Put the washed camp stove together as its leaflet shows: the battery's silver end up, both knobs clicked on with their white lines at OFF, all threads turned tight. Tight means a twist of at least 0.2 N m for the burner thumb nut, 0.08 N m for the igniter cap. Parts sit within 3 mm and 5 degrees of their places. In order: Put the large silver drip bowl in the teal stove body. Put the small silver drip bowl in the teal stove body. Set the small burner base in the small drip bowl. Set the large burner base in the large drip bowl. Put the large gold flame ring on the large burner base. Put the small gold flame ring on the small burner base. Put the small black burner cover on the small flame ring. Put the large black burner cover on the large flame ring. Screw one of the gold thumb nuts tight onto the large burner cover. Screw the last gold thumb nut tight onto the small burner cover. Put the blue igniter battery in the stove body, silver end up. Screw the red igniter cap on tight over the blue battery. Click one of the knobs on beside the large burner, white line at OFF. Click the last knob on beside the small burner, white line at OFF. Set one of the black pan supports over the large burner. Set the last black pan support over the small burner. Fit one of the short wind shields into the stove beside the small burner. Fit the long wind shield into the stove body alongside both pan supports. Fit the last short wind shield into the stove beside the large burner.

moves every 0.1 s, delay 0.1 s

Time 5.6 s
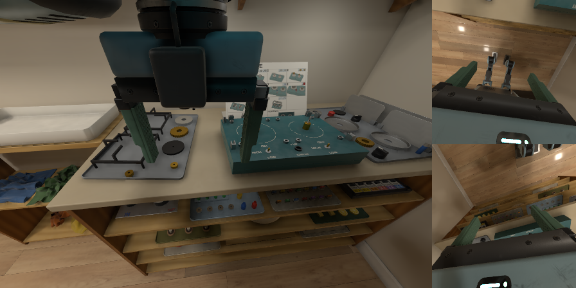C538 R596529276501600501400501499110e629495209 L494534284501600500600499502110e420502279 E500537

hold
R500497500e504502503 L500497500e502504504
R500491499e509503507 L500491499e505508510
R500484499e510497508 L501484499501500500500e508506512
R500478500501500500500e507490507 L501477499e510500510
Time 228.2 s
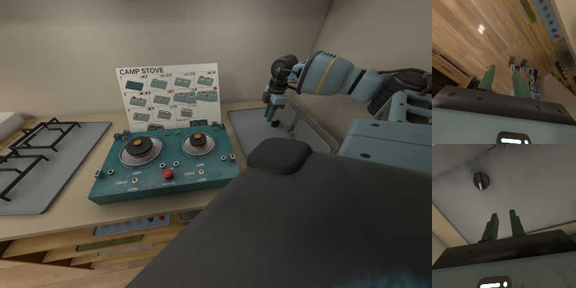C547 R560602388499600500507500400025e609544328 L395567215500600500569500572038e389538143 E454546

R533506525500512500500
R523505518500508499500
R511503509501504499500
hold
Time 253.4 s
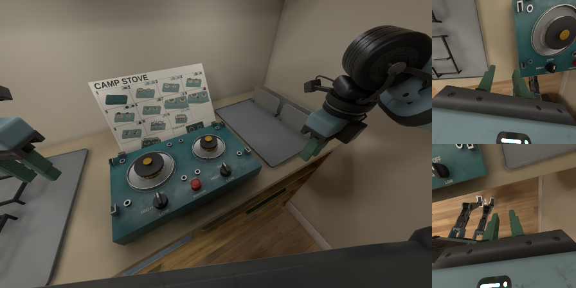C547 R561572308500600500587500549023e627542281 L411567287500600500599500510038e360538235 E494546

R536489494500500500500
R525492496
R512495499
hold
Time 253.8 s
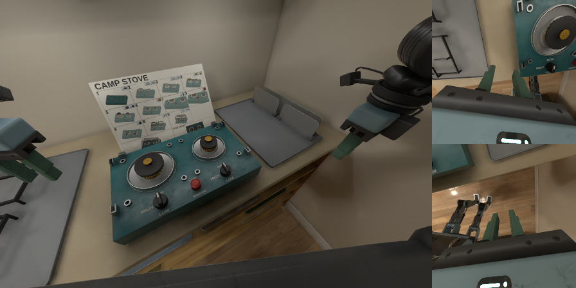C547 R575568306499600500587500549023e636541268 L411567287500600500599500510038e360538236 E494546

hold
hold
E502500
E519500
E548500
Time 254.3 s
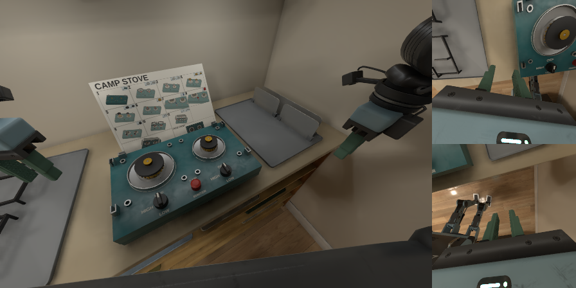C547 R575568306500600500587500549023e636541268 L411567287500600500599500510038e360538236 E494546

E582500
E607500
E617500
E608500
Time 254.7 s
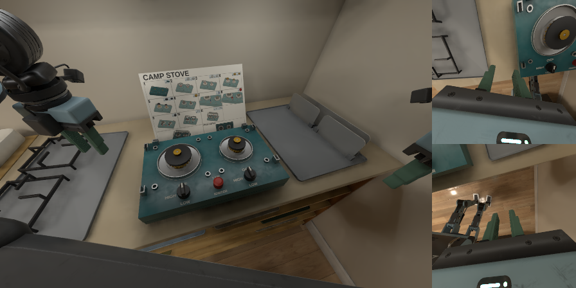C547 R594568282500600500598500522023e642541227 L432567310500600500598500481038e368538276 E511546

E581500
hold
hold
hold
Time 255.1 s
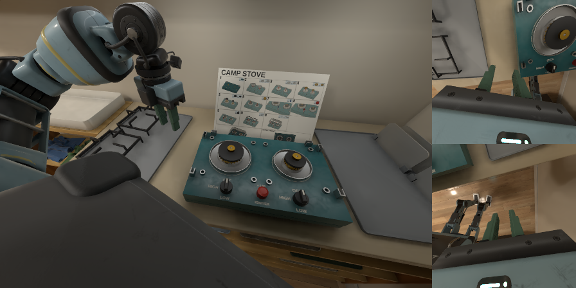C547 R607568242500600500599500483023e630541173 L468567331500600500584500445038e396538323 E534546

hold
hold
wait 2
L490504509500493500482
L478508519500484500500
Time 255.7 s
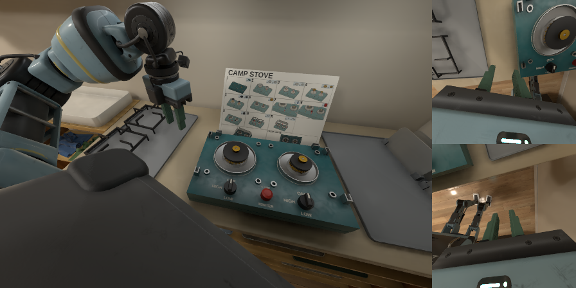C547 R607568239500600500598500481023e629541170 L470567331500600500582500443038e398538325 E535546

L468512528500477500500
L463514532500473500500
L460516532500471500500
L458516531500470500500
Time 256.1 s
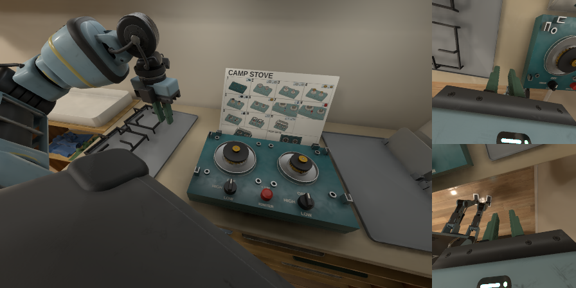C547 R607568239500600500598500481023e629541170 L458572342501600500596499472020e388542319 E535546

L456516528500470501500
L454517524501469501500
L452517520501469500500
L450516516500469500500
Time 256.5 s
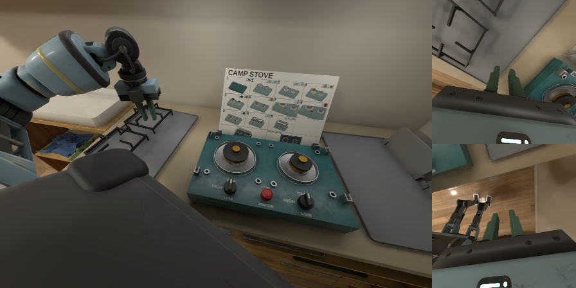C547 R607568239500600500598500481023e629541170 L438579354500600500598500518020e379545309 E535546

L450516511500469501500
L449516507501469501500e482504475
L449515503501470500500e484506474
L448515499500471500500e485505473
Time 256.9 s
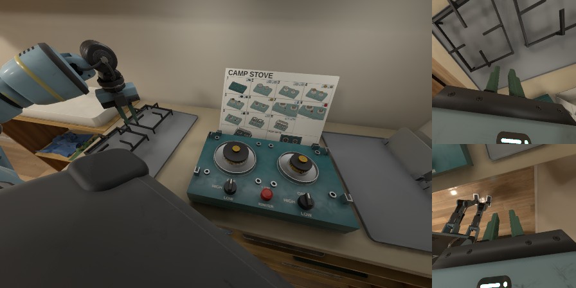C547 R607568239500600500598500481023e629541170 L416587359500600500579500562020e371546298 E535546

L448516496500471500500e486503472
L451515495500472501500
L461511495500478501500
L472508496500485500500
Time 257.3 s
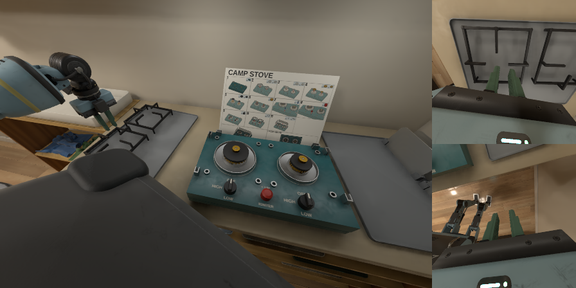C547 R607567239500600500598500481023e629541170 L393593358501600500544500590020e365547287 E535546

L485504498500492500500
hold
hold
hold
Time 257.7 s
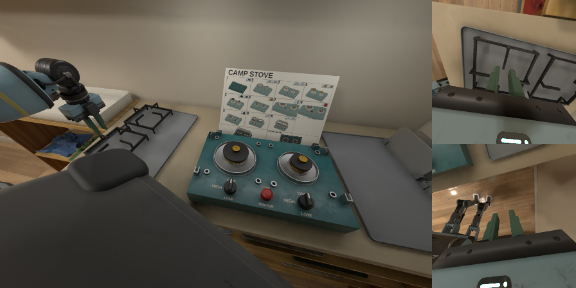C547 R607568239500600500598500481023e629541170 L385596356501600500530500595020e364547283 E535546

hold
hold
L500509500
L500517501501500501500
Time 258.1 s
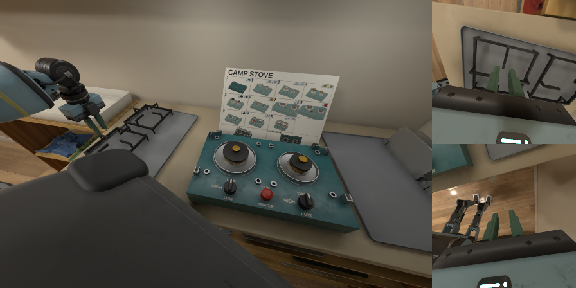C547 R607568239500600500598500481023e629541170 L385596356501600500531500595020e364547283 E535546

L500520500
L500520500e500504500
L500517500
L500511500
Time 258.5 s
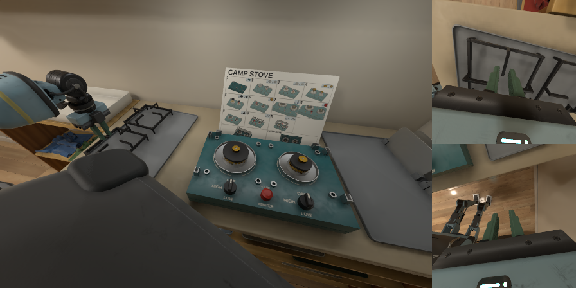C547 R607568239500600500598500481023e629541170 L385605357499600500530500595020e364547283 E535546

L500506499
hold
hold
L500500500500500500480
hold
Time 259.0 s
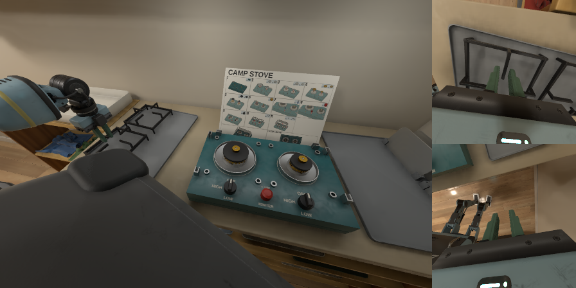C547 R607567239500600500598500481023e629541170 L385607356499600501530500595020e364548283 E535546

hold
hold
hold
hold
L500491500
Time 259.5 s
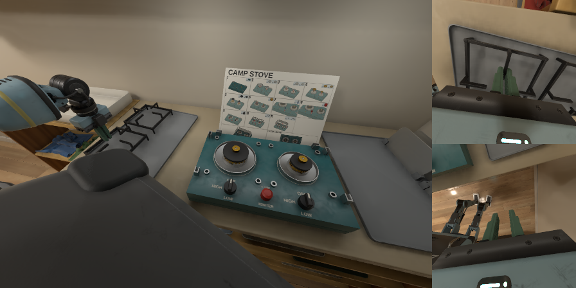C547 R607567239500600500598500481023e629541170 L385607356499600500530500595006e364548283 E535546

L501482500
L505470500
L512463498
L529468494500499499500e502501506
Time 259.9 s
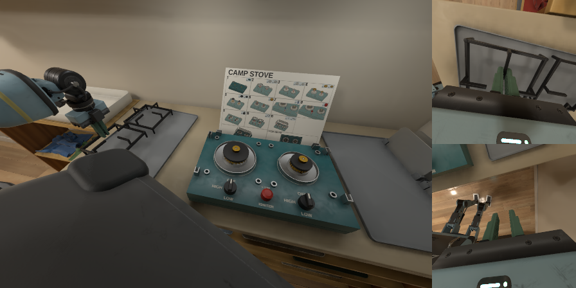C547 R607567239500600500598500481023e629541170 L386600356499600500531500595006e364547282 E535546

L545479490e504501510
L553485489500499499500e506500515
L553486488499499499500e509500520
L552485489500499499500e510497521
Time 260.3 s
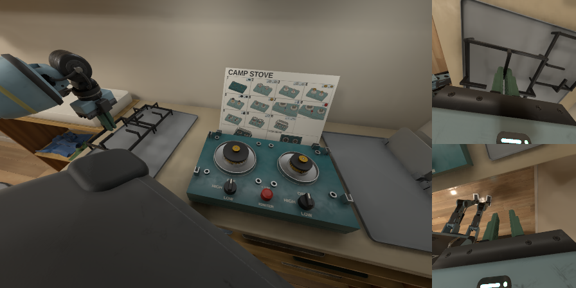C547 R607568239500600500598500481023e629541170 L403590353499600501529500596006e365547287 E535546

L553487488499499499500e513498526
L553485489499498499500
L553484489
L553485488500499500500
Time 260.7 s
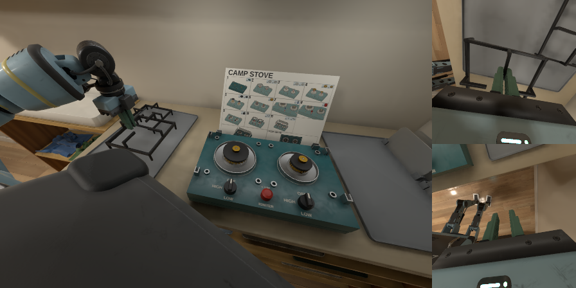C547 R607568239500600500598500481023e629541170 L426584348500600500526500596006e371546298 E535546

L552484489500499499500
L552484489500499499500
L552484489500499499500
L553484489500499499500
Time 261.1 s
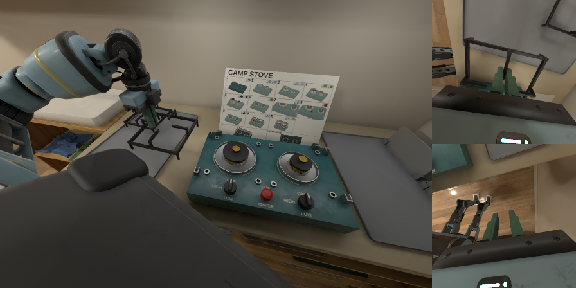C547 R607568239500600500598500481023e629541170 L449577344499600500524500597006e382544313 E535546

L552484489500499499500e540489530
L552485488500499499500e544486527
R500500499 L552486489500498499500e545488524
L553488489e547488521
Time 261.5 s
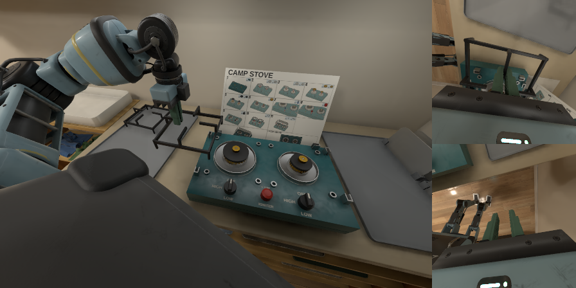C547 R607568239500600500598500481023e629541170 L472571339499600501522500597006e400539327 E535546

L553490489500499499500
L553491488500499499500
L550495489500499499500e545488509
L535512492e528492504
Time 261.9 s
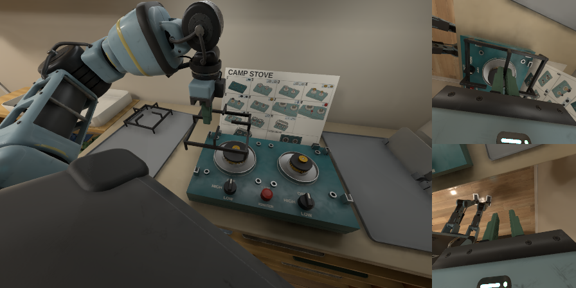C547 R607567239500600500598500481023e629541170 L496566334499600500520500598006e423534335 E535546

L517529496e510504502
L504533499e498510501
L499529500499500499500
L499514500
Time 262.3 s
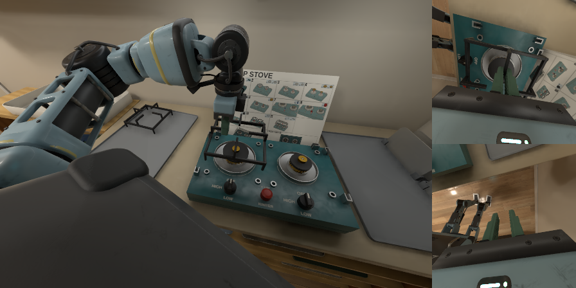C547 R607568239500600500598500481023e629541170 L506577333499600500519500598006e431535337 E535546

hold
hold
hold
hold
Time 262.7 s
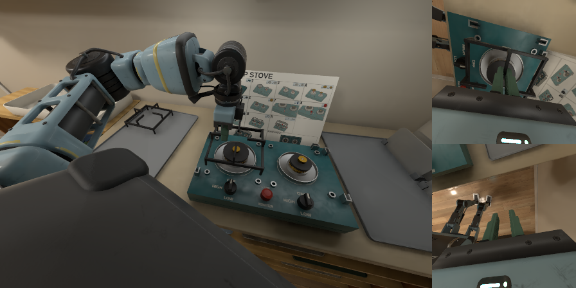C547 R607569240500600500598500481023e629541170 L506581333500600500519500598006e430537338 E535546

L501507500
L501515499
L501517499
L501514499
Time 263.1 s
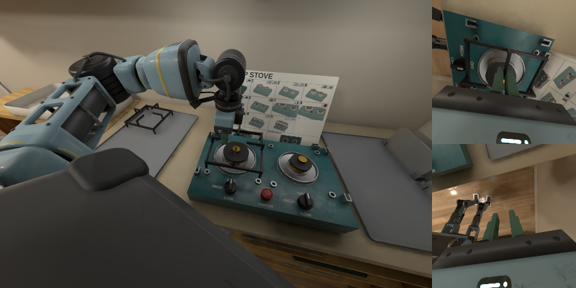C547 R607569240500600500598500481023e629541170 L506586333500600500519500598006e430539338 E535546

L500511500500499499500
L500507500
L500506500
L500505500
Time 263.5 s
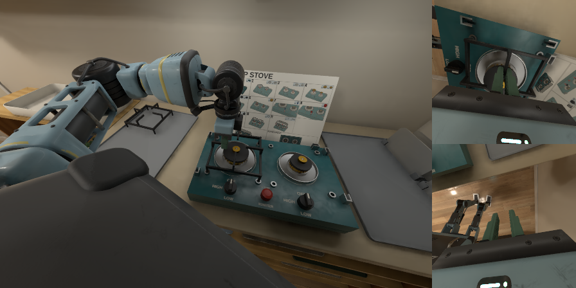C547 R607568240500600500598500481023e629541170 L507591333500600500518500598006e430542338 E535546

L500503500
L500500499
hold
hold
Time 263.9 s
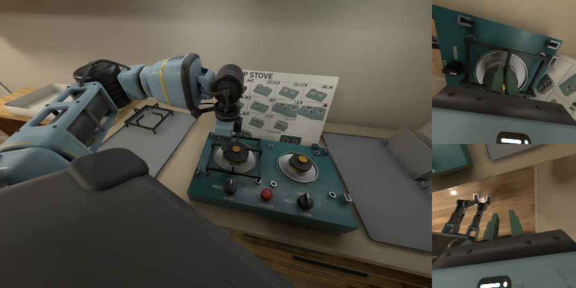C547 R607569240500600500598500481023e629541170 L506593333500600500518500598006e430543338 E535546

L500500500500500500512
hold
hold
L500500500
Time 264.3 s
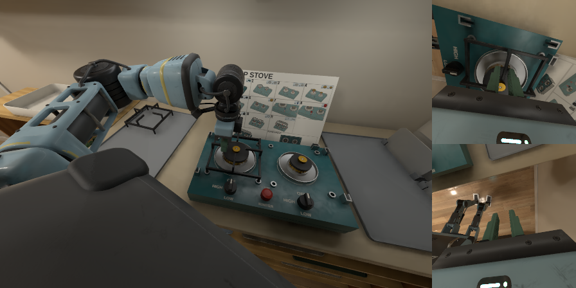C547 R607569240500600500598500481023e629541170 L507593333500600500518500598018e430543338 E535546

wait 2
L500486500
L499472501500500500503
L492467508500496500500
L483470517500492500500
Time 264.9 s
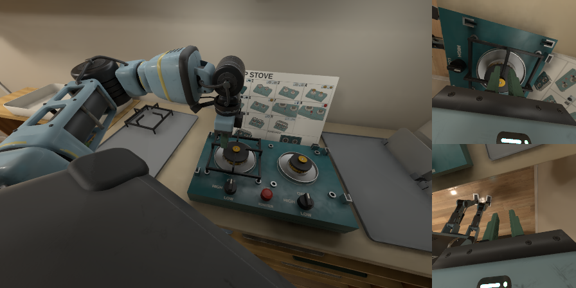C547 R607569240500600500598500481023e629541170 L506587333500600500519500598019e430540338 E535546

L473485527500487500500e473495495
L465501534500483500500e468502493
L461508536500481500500e466506491
L460507536500481500500e466504489
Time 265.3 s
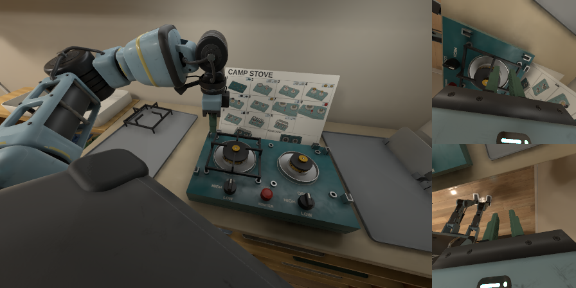C547 R607568239500600500598500481023e629541170 L495579343500600500500500600021e419537335 E535546

L460511534500481501500
L460509534500481500500
L458508533500481500500
L457509532501481500500
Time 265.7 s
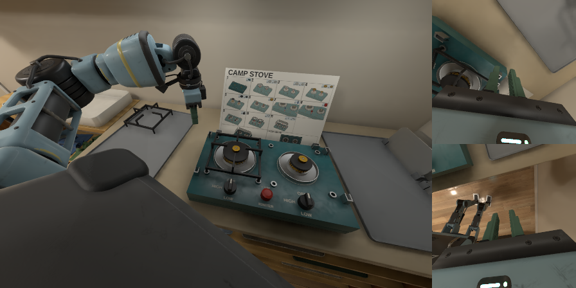C547 R607568239500600500598500481023e629541170 L477583358501600499471501596021e406540330 E535546

L457509530501482500500
L456509529500482501500
L455508528500481501500
L454509527501481500500
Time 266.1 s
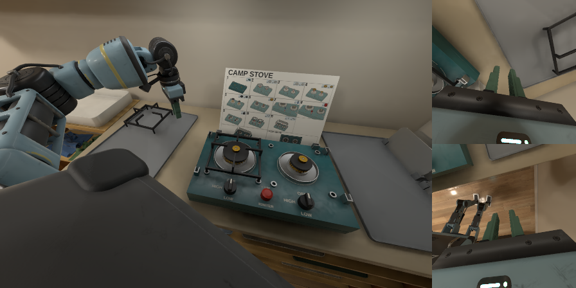C547 R607568239500600500598500481023e629541170 L457587371501600500445501584021e397543325 E535546

L454509526501481500500
L453508525500481501500e489498492
L452508523500481501500
L452508522501481500500
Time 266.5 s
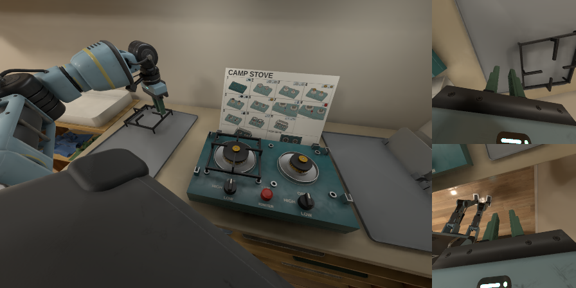C547 R607568239500600500598500481023e629541170 L437591383500600499423501564021e391544321 E535546

L452509521501481500500
L453508520501482500500
L462506516500486501500
L474504511500491501500
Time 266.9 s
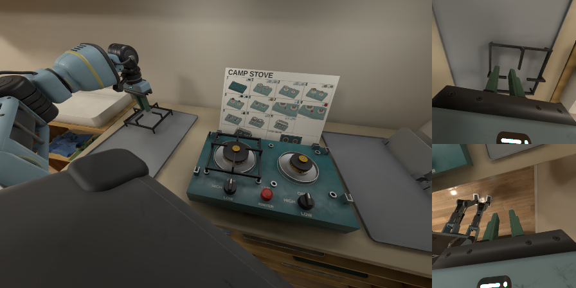C547 R607567239500600500598500481023e629541170 L415594392501600500408501539021e389545319 E535546

L488502505500495501500
L497501501
hold
hold
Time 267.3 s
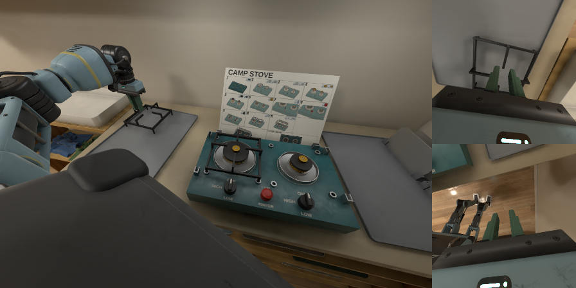C547 R607567239500600500598500481023e629541170 L408595394500600500405500531021e390545320 E535546

L500500500
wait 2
L500508499
L500517499501500500500
L500521499
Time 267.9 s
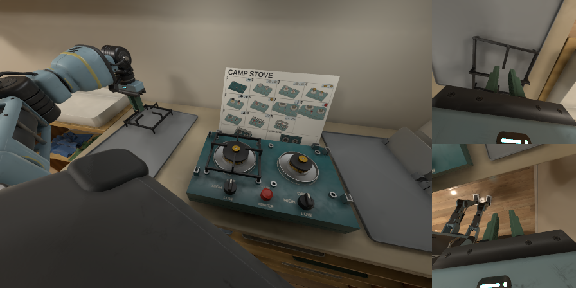C547 R607567239500600500598500481023e629541170 L408597394500600500405500531021e389545320 E535546

L500520500
L500516500
L501511500
L501506500
